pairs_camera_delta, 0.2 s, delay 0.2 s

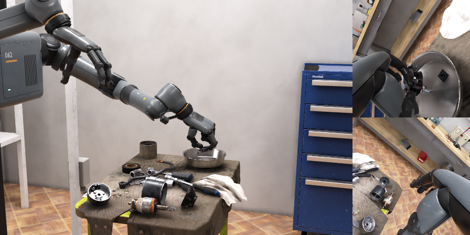R -226 -93 1129, 0 98 21, 96 6 -27, 96, tips 17 -13 122, 29 106 124, 6 107 125, -18 107 121. L 98 108 1549, 14 87 47, -94 -3 33, 1, tips 17 -33 107, 25 -56 110, 6 -45 63, -14 -43 57. Camera 477, 0 -98 -21

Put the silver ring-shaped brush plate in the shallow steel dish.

R: position x=+0 y=+0 z=+0 | L: position x=+0 y=+6 z=+2 rotation rx=+0.0 ry=-0.4 rz=-0.2 grip=-1 thumb thumb_x=+2 thumb_y=-5 thumb_z=-1 index index_x=-1 index_y=+8 index_z=-5 middle middle_x=+0 middle_y=+0 middle_z=+0 ring ring_x=+0 ring_y=+0 ring_z=+0
